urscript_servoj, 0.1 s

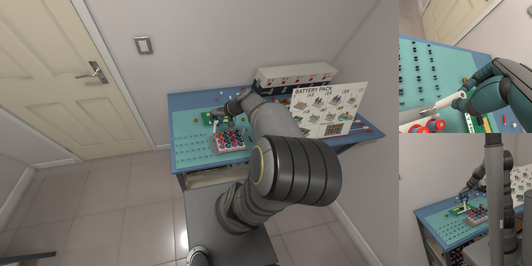R joints 35 -7 17 125 45 50 -84, 414 -6 170, 1 0 -100, 77 64 1, 3, tips 13 29 105, 14 51 106, 5 38 52. Torso joints 487. Base. Camera 12 145 651, 60 -11 -79, -18 -98 0
servoj([0.6075, -0.1286, 0.2983, 2.1768, 0.7908, 0.8658, -1.4661])
rq_move(246)
set_thumb([0.013, 0.029, 0.105])
set_index([0.014, 0.051, 0.106])
set_middle([0.005, 0.038, 0.052])
set_torso([0.487])
set_base([0.000, 0.000, 0.0000])

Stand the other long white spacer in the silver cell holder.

servoj([0.6051, -0.1277, 0.2884, 2.2037, 0.8315, 0.8424, -1.5191])
rq_move(255)
set_thumb([0.014, 0.041, 0.101])
set_index([0.015, 0.039, 0.102])
set_middle([0.005, 0.038, 0.053])
